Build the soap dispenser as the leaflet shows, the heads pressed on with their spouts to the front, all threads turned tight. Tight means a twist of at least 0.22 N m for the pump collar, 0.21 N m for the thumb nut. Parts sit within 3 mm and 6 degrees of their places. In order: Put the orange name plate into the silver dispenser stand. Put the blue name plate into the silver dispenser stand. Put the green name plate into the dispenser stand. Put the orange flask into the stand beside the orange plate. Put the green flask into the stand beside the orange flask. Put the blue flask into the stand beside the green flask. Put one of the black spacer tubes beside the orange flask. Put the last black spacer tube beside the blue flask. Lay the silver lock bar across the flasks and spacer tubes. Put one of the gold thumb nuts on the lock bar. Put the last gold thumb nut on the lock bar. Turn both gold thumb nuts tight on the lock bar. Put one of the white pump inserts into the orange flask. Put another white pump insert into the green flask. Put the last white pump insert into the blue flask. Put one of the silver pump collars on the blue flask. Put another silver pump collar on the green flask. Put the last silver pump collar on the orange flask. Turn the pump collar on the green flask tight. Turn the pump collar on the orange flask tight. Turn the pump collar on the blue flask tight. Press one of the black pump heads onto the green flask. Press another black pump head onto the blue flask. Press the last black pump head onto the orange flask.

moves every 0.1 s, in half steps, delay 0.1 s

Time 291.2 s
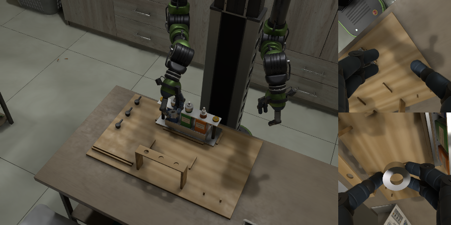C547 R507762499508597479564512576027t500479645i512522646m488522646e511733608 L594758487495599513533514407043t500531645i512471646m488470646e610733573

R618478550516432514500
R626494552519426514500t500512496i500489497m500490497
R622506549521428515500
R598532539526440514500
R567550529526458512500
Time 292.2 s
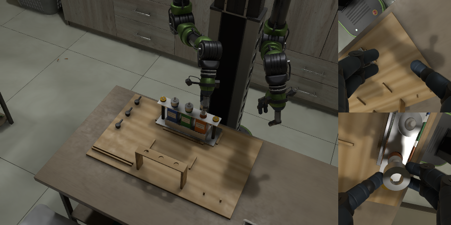C547 R536767512501600504508496600027t500479645i512522646m488522646e514733607 L594758486495599513533514407043t500531645i512471646m488470646e609733573

R500504502502500500500
R500512502503500503500
R500524502
R500532502504500501500
R500536502
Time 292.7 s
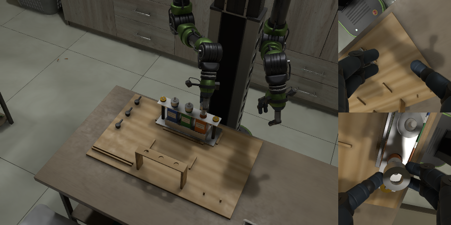C547 R536771512500600506508494600027t500479645i512522646m488522646e514733607 L594758486495599513533514407043t500531645i512471646m488470646e609733573

R500538502
R500534502
R499528504
R500522502
R500518502
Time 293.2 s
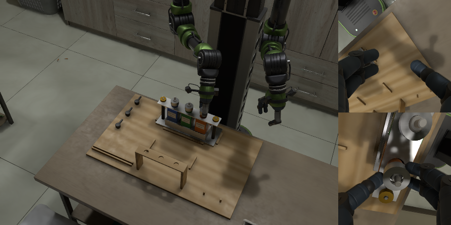C547 R536778512500600507508493599027t500479645i512522646m488522646e514733608 L594758486495599513533514407043t500531645i512471646m488470646e610733573

R500514502
R500508502498506500500
R499504504500542500500
R497502503500586500500
R497502503500618500500
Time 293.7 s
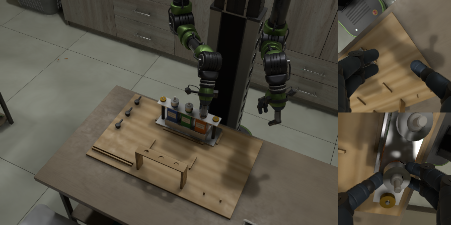C547 R536779512502600507535493593027t500479645i512522646m488522646e514733607 L594758487495599513533514407043t500531645i512471646m488470646e610733573

R495502503500632502500
R495502503500634502500
R497502505500636502500
R497502505500636500500
R497502505500628500500
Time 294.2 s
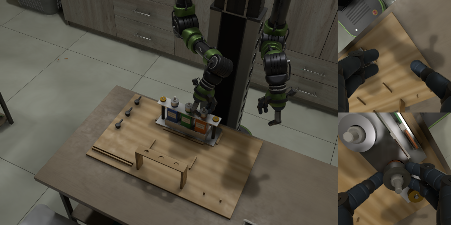C547 R536780512507600503594493533027t500479645i512522646m488522646e519731597 L594758486495599513533514407043t500531645i512471646m488470646e610733573

R497502503502592500500
R497502503502550502500i500488496m500489497
hold
hold
hold
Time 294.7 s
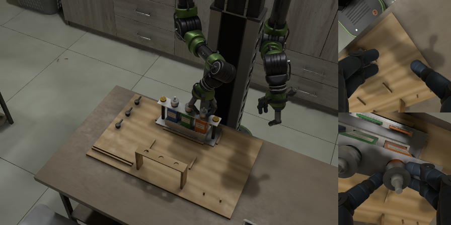C547 R535780512507600500600493493027t500479645i512522646m488522646e520729592 L594758486495599513533514407043t500531645i512471646m488470646e609733573

R499502504500502500500t500509497i500491497m500491497
R500500502500504500500t500503499i500497499m500497499
Rt500499500i500501500m500501500
R500496502t500498500i500502500m500502500
R499488504496500499500t500497500i500503500m500503500
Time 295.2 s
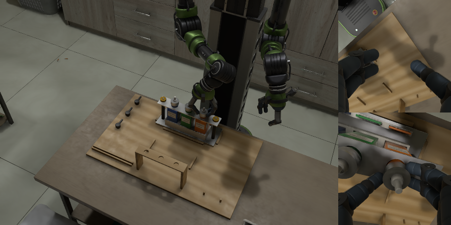C547 R535779512507600500599493491031t500477645i512524646m488524646e520729592 L594758486495599513533514407043t500531645i512471646m488470646e610733573

R499472504490500498500t500496500i500504500m500504500
R497446505479502493500t500494500i500505500m500505500
R493426503468506489500
R473418490462516486500i500502500
R451422469463526484500
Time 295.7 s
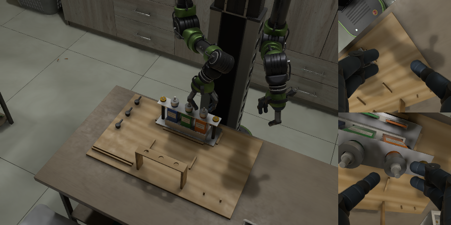C547 R534769512511598484599487489042t500471645i512529646m488529646e518731599 L594758486495599514533514407043t500531645i512471646m488470646e610733573

R427444441473534484500
R410470421483538486500t500499500
R402492412490540488500
R403504410496540491500
R408522415502538492500
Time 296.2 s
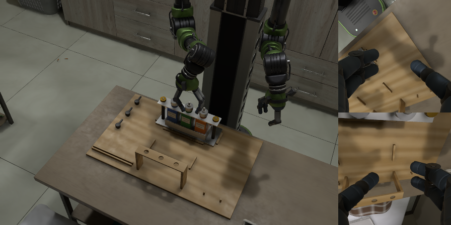C547 R514762493514593467589474463043t500470645i512529646m488530646e514729590 L594758486495599514533514407043t500531645i512471646m488470646e609733573

R414540422512536492500
R423564430524534493500
R434576437532530493500
R449568452534524495500
R464550468531518497500
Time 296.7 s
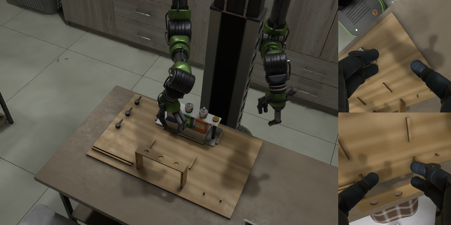C547 R500775480513597480578478442043t500469645i512529646m488530646e509718568 L594758486495599513533514407043t500531645i512471646m488470646e610733573

R481526486521510498500
R493510496511504498500
R499500504
hold
hold
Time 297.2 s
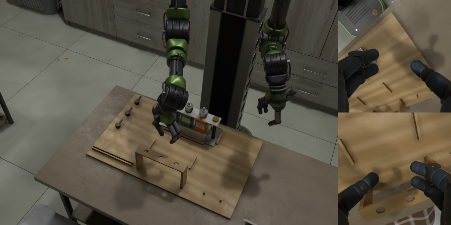C547 R498778479514598489575482436043t500469645i512529646m488530646e508713560 L594758487495599513533514407043t500531645i512471646m488470646e610733573

L500498502
R500490502e500488498 L500488500e498490498
R500472502e500472498 L500472502e500474498
R500452502e500456498 L500452502e498458498
R501442504e500448498 L499442504e499450496
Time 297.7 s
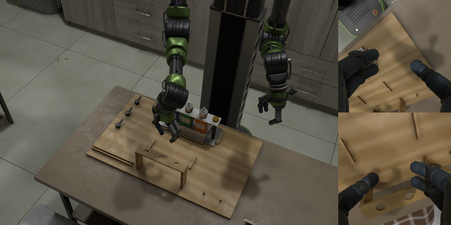C547 R498774478514598489575482437043t500469645i512529646m488530646e508709560 L594754486495599513533514407043t500531645i512471646m488470646e609730573

R501442504e500446498 L499442504e499448496
R499452504e499444496 L499452504e500448500
R500470502e499460496 L500470502e500462502
hold
hold
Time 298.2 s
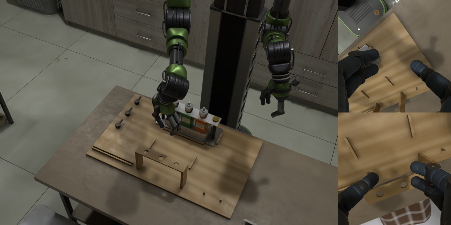C547 R498766479514598489575482437043t500469645i512529646m488530646e508700560 L594746486495599513533514407043t500531645i512471646m488470646e610721573

hold
hold
hold
L499498504 B498500500
B489500500
B475500500
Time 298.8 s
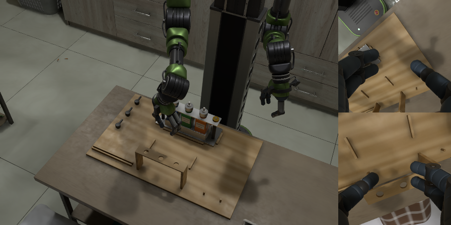C547 R498766479514598489575482437043t500469645i512529646m488530646e509700561 L594746487495599514533514407043t500531645i512471646m488470646e610721574

B459501499
B447501499
R505490515 B439501499
B436501499
B438501499
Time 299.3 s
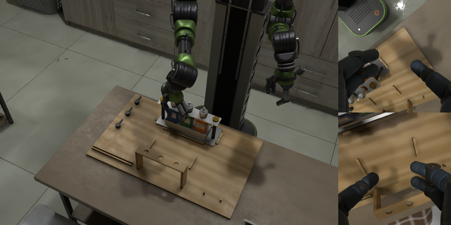C547 R511765504513598489575482436043t500469645i512529646m488530646e521701585 L607745512495599513533514407043t500531645i512471646m488470646e623721598

B444501499
B454500499
B467500499
B483500500
hold
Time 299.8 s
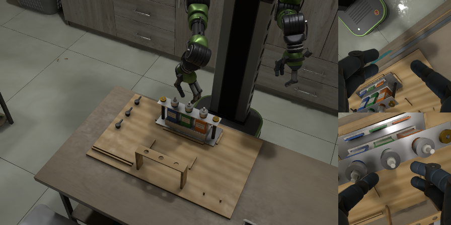C547 R521765523513598488575482436043t500469645i512529646m488530646e531700603 L617745530495599513533514407043t500531645i512471646m488470646e633721615

hold
hold
hold
hold
hold
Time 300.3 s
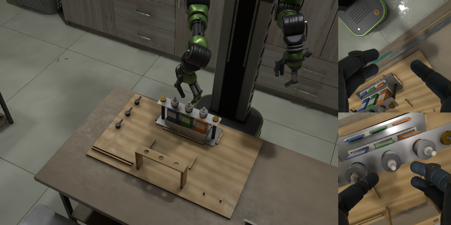C547 R520766521514598489575482436043t500469645i512529646m488530646e531700603 L616746528496599514533514407043t500531645i512471646m488470646e633721615

hold
hold
hold
hold
hold
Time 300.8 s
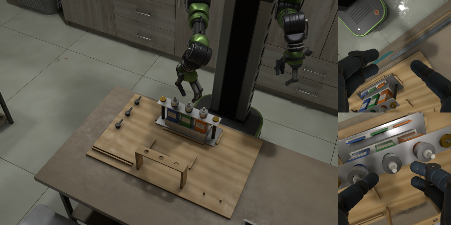C547 R521766522514598489575482436043t500469645i512529646m488530646e531700603 L616746529495599513533514407043t500531645i512471646m488470646e633721615

hold
R499504504
R500512502
R498512500
hold
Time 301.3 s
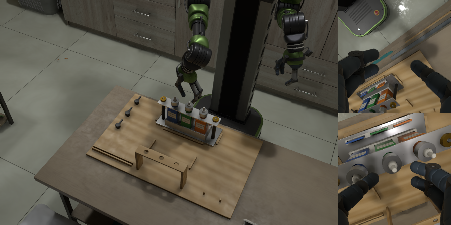C547 R520767521514598489575482436043t500469645i512529646m488530646e531700602 L616745529495599513533514407043t500531645i512471646m488470646e633721616

R498502500
hold
hold
R501504504
R501512504
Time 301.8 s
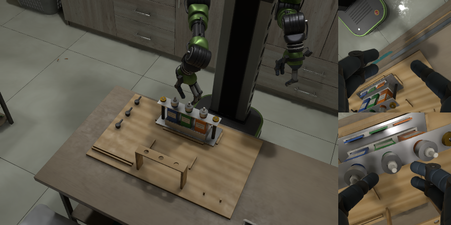C547 R520768521514598489575482436043t500469645i512529646m488530646e531699602 L616746529495599513533514407043t500531645i512471646m488470646e633721616

R501526504
R502536502
R502544502
R502546502
R502538502
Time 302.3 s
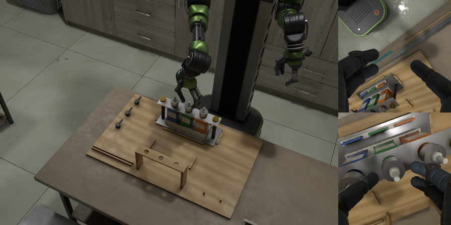C547 R521777521514598489575483436043t500469645i512529646m488530646e531698600 L616746529495599514533514407043t500531645i512471646m488470646e633721616

R502526502
R502512502
hold
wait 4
R499498506
hold
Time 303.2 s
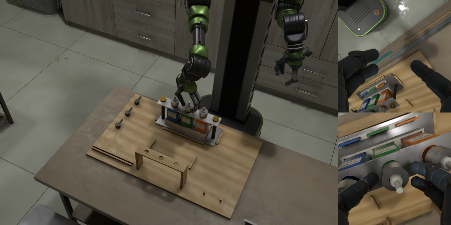C547 R521779521514598489575482436043t500469645i512529646m488530646e531697599 L616746529495599514533514407043t500531645i512471646m488470646e633721616

hold
hold
hold
R500498502498502502500t500504500i500495500m500496500
R500498502498504502500
R502498502500508500500m500496500
